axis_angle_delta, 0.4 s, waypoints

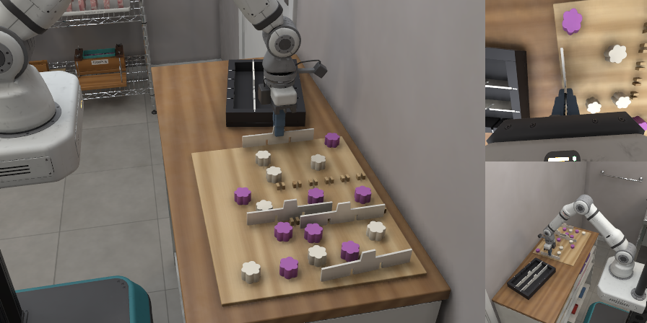R 609 -32 51, 0 0 -100, -1 -100 0, 3. Base. Camera 325 -1080 723, 15 80 -57, 98 -19 -1

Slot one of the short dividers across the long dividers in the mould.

position: 0.0 0.7 5.2; rotation: -0.22 0.66 0.71 0.7; gripper: 0.0
base: 0.0 0.0 0.0
